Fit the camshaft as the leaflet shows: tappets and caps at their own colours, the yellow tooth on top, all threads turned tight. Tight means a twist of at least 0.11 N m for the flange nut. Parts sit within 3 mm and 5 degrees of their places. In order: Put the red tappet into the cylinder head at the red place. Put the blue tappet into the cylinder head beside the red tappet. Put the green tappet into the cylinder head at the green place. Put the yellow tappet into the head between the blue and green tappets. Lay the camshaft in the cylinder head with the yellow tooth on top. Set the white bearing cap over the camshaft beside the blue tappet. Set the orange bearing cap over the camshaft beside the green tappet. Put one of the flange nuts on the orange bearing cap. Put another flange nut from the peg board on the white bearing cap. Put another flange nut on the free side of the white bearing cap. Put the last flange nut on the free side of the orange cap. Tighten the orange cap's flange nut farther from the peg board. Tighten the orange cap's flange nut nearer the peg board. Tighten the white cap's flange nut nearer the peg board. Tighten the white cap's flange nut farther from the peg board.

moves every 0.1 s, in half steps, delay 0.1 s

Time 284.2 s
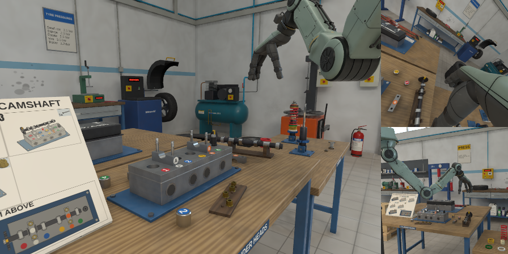C510 R573494484500600500448500585115t519487648i527625649m505626650r484626645e594489393

hold
Rm500498500
Ri497500500m500477498r500488501
Ri495500500m501448482r500451492
Ri493500499m502437455r502430465
Rm502455450r503442438
Rm502482466r503474446
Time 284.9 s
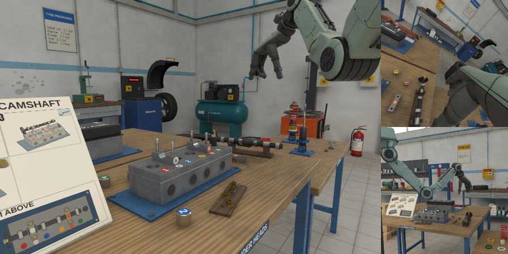C510 R574494484500600500448500585086t519487647i521622649m506562617r484561622e594489393

hold
Rm500499493
Ri500501500m500499494
R494490498503498499500t500503501i500497500
R482476498508496496500t500507501i500493500
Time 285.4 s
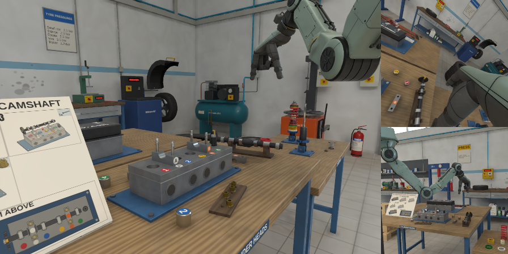C510 R573494484500600500448500585080t520487648i520621650m508552590r486548580e593489393

R463480495514492490500t500510501i500491500
R439500491519490486500t500511500i500491500
R424530491519490486500t500510500i500490500
R420556491518490488500t500510500i500490500
R423574493513490492500t500510500i500490500
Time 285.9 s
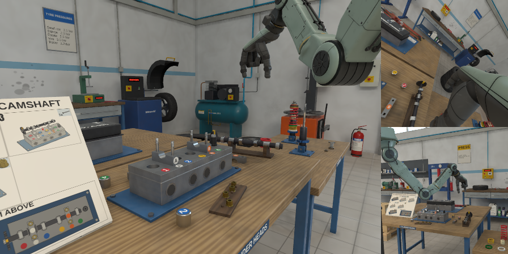C510 R559495483510598515441494580057t520503649i520605650m508552589r486548580e584494385

R430582494509488494500t500511500i500490500
R434586495507488493500t500511500i500489500
R436588496504488493500t500510500i500494500
R437588497502486494500t500510500i500495500
R438588500502484494500t500502500i500495500r500501499
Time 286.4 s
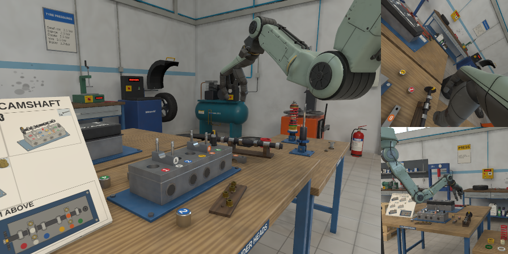C510 R540519482515596522432494573034t520519649i520591650m508552589r486548580e578500375

R438590503502482494500t501514498i502482497m500500497r500501497
R440590504502478494500t499500500i500499500m500501500r501500500
R442590505503476495500t500501500i499501500r500500501
R444592509503476495500i498508501
R458584513503478495500m500500501
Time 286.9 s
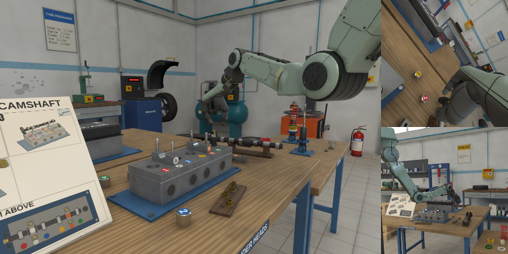C510 R524544483517595527418499558025t520525649i520585650m508553589r487548580e573498376

R476570515502484497500
R491548513503492499500
R502526508502496501500
R505512503
R502504504
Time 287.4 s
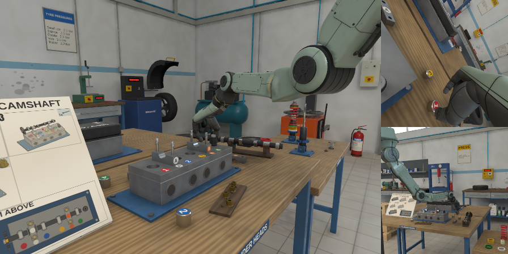C510 R519558486517594530413500549026t520525648i519588650m508553590r486549580e571496379

hold
R500500500
hold
hold
R502504501
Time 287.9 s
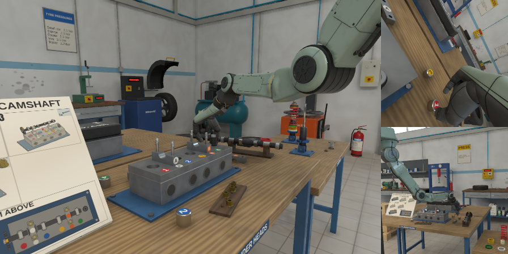C510 R519558487517594530413500549026t520525648i519588650m508553590r486549580e571496380

R506522506
R510542511
R511548512
R510542511
R504522508
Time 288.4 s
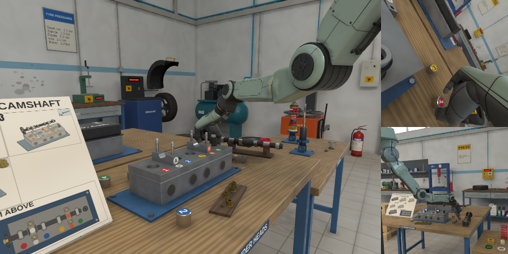C510 R521567489517594530413500549026t520525649i519588650m508553590r486549580e571493383

hold
R501500498
hold
hold
hold
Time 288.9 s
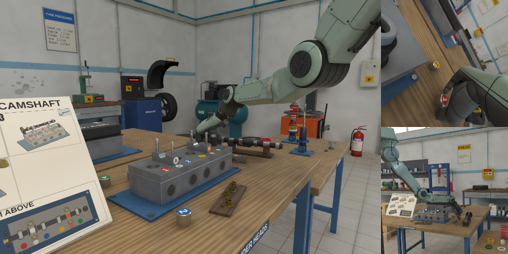C510 R522569490517594530413500549026t520525649i519588650m508553590r486549580e571492384

Rt500503500i500497500
Rt500507500i501493500
Rt500510500i501490500
Rt500501500i500499500
Rt500507499i501493499m500500498r500500498
Rt501513497i502487497m500500496r500500496
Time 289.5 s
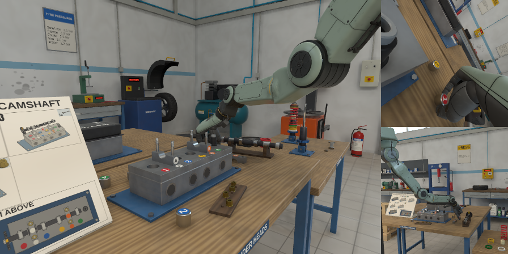C510 R522569490517594530413500549016t520532648i520581650m508553589r486549579e571493384

Rt502519495i503482495
Rm500500496r500500496
R498490499t501519495i502483495m500500496r500500497
R497474498m500500496r500500497
R490460486503498499500t502518495m500500496r500501497
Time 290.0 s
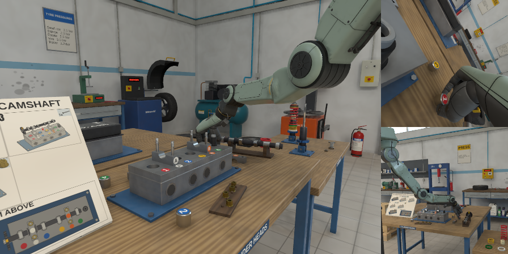C510 R521567489517594530413500549013t519534648i520579650m508553582r486549574e571493383

R481450466507496497500m500500496r500501497
R472446451509492497500
R462442437511490495500m500500497r500501497
R458440429511492495500
R454440424511492495500m500501498r500501498
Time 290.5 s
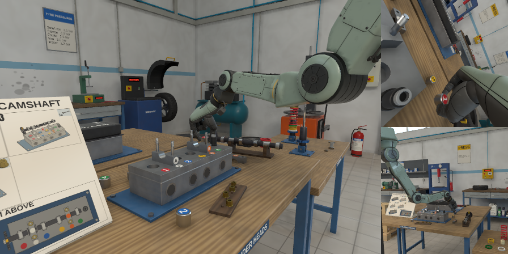C510 R513551475517590539410499543013t519534648i520579650m508553577r486550569e572502368

R452442420511490495500
R451446418509490497500
R449448414507492497500
R448452411505492496500
R448458411502492497500
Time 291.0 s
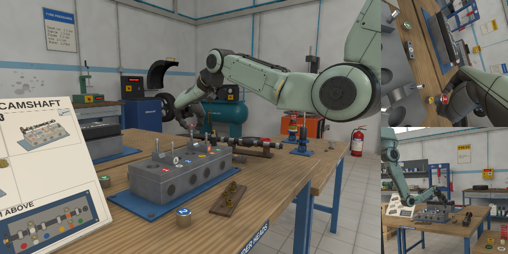C510 R500536453517586549406498535013t519534648i520579650m508554576r486551568e571508353

R449462409499492497500
R452466406498492499500
R453468404497492498500
R454472403494492498500
R457480402490492501500
